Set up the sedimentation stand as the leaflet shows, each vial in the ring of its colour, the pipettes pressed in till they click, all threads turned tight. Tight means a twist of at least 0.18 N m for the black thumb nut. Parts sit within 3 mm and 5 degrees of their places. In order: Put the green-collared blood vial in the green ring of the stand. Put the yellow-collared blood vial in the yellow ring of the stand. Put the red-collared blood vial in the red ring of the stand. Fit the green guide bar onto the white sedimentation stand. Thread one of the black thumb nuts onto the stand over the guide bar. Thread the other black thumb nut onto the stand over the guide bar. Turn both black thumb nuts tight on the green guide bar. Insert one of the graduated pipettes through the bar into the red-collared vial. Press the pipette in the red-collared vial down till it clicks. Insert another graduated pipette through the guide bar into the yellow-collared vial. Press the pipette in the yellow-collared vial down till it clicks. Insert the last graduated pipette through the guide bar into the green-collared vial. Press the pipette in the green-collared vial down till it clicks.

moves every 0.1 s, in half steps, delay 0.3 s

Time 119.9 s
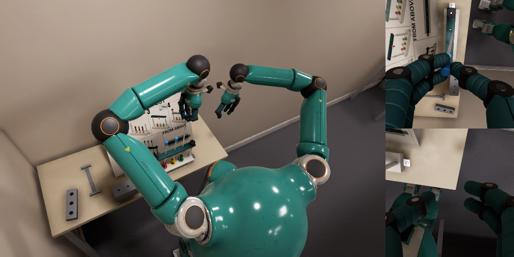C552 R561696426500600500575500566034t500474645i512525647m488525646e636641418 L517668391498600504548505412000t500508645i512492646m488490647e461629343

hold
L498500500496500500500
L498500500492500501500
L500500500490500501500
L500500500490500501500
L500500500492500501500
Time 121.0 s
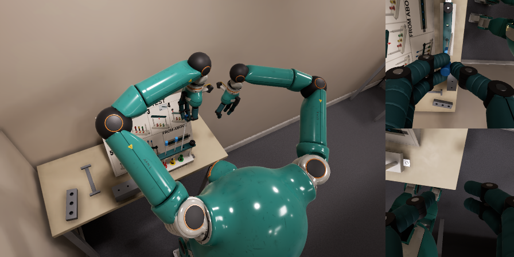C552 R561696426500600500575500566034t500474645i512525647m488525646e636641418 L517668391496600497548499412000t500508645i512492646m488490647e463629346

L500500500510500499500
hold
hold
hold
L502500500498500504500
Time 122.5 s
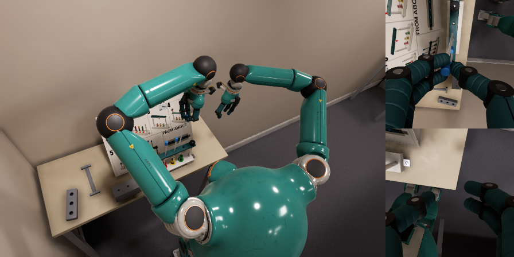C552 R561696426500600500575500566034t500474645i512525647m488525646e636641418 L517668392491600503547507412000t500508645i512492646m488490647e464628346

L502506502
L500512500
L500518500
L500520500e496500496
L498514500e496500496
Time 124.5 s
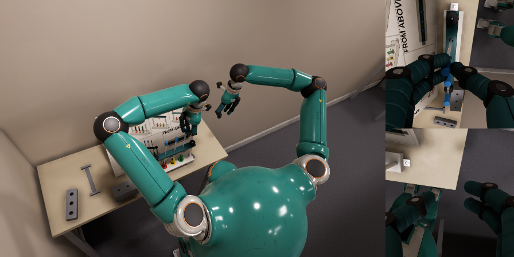C552 R561696426500600500575500566034t500474645i512525647m488525646e636641418 L520695393495600504547506412000t500508645i512492646m488490647e459639349

hold
L500500500
hold
Lt500496498
L500498500t500503499i500497500m500498499
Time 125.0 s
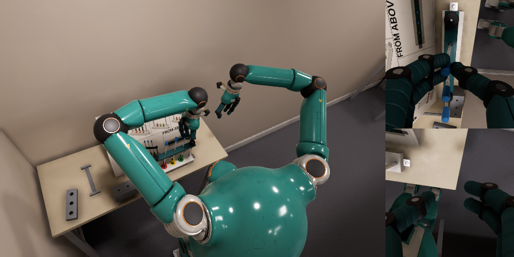C552 R561696426500600500575500566034t500474645i512525647m488525646e636641418 L520700393495600504547506412000t500508645i512492646m488490647e459641350

L500496500t500516501i500484501m500486500
Lt500524500i500480500m500480500
L500502502500498500500t500522500i500477500m500478500
L498516502i500485500m500486500
L498534502498500498500i500492500m500493500
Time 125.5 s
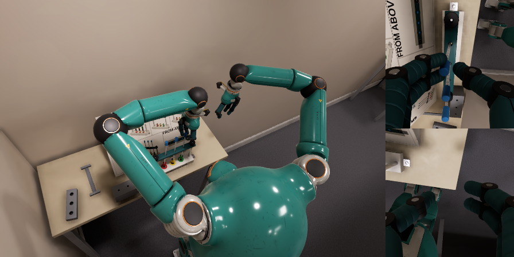C552 R561696426500600500575500566034t500474645i512525647m488525646e636641418 L520700393495600504547506412024t500521646i512481647m488480647e459641350

L498552504496500496500m500498500
L498564504496500494500
L498570504496500494500e493534509
L498570502
L498558500
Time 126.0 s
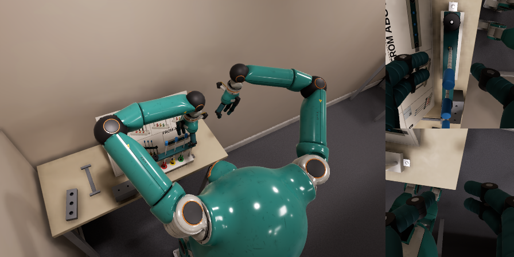C552 R561696426500600500575500566034t500474645i512525647m488525646e636641418 L519710394498600502548503412050t500534645i512467647m488467647e457647352

L500544500
L500534500
L500530498
L498538498
L496542498
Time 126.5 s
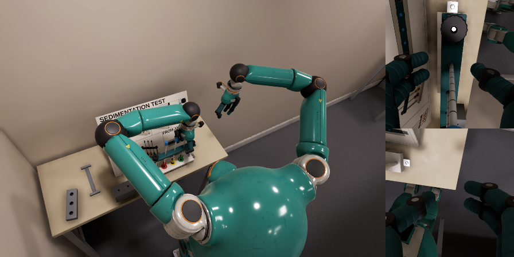C552 R561696426500600500575500566034t500474645i512525647m488525646e636641418 L519722394499600502548502412050t500534645i512467647m488467647e457653353

L498502502500500500500
R498490502502500500500 L498502504
hold
hold
hold
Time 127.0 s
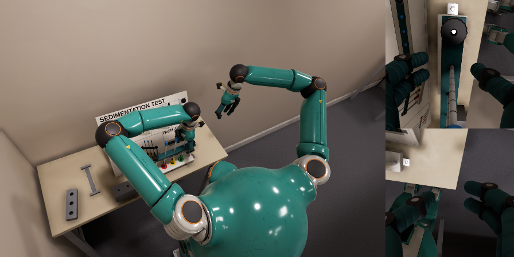C552 R561697426500600500575500566034t500474645i512525647m488525646e636641419 L520722395500600502548502412051t500534645i512467647m488467647e457654354

R500506502 L498504500
R498506502498500500500 L498502500
L498500498
L500498498
L500490498498500500500
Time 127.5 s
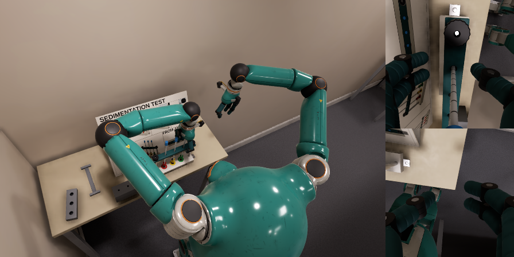C552 R561696426500600501575500566034t500474645i512525647m488525646e636641418 L520722395500600503548502412051t500534645i512467647m488467647e457653354

L500476500496500500500
L500460502
L500448502
L500448500
L500454498
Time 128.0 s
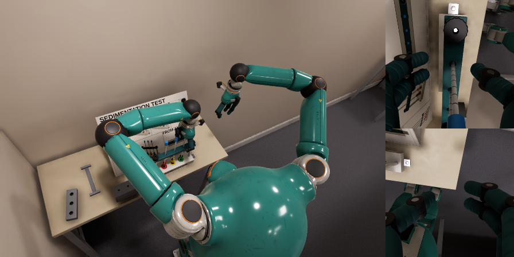C552 R561696426500600500575500566034t500474645i512525647m488525646e636641418 L519717395499600501548501412051t500534645i512467647m488467647e457651353

L500446500
L500420500e509458487
L504398496e513448485
L505388488e515446483
L506392479e515450483
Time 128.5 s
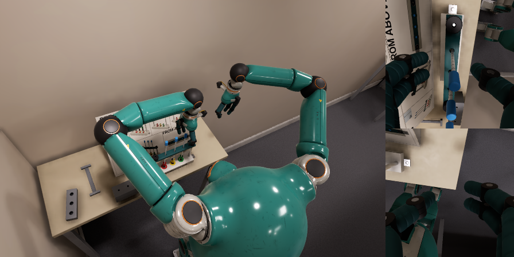C552 R561696426500600500575500566034t500474645i512525647m488525646e636641418 L519701395499600501548501412051t500534645i512467647m488467647e458643351

R500500500 L510394475e515452481
L510414477500502500500e515460485
L507440481
L503468490498500500500
hold
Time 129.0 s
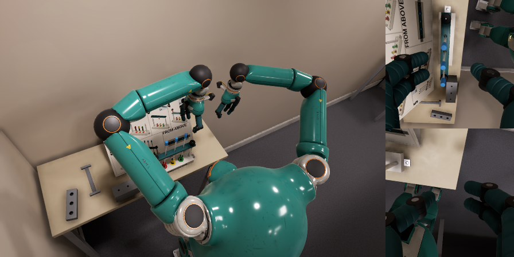C552 R561696426500600500575500566034t500474645i512525647m488525646e636641418 L521673390499600501548501412051t500534645i512467647m488467647e462630346

L500500500
hold
hold
hold
hold
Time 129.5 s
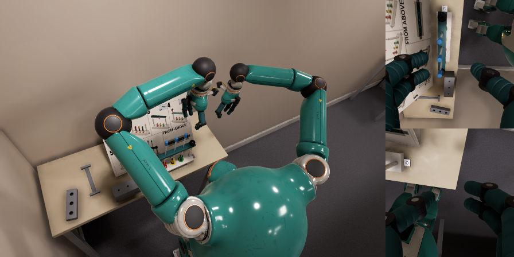C552 R561696426500600500575500566034t500474645i512525647m488525646e636641418 L522669389499600500548501412051t500534645i512467647m488467647e463628345

hold
hold
hold
hold
hold
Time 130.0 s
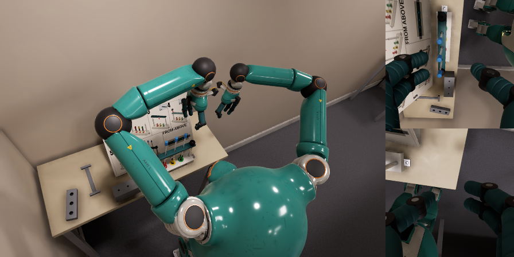C552 R561696426500600500575500566034t500474645i512525647m488525646e636641418 L522669389499600500548501412051t500534645i512467647m488467647e463628345

done
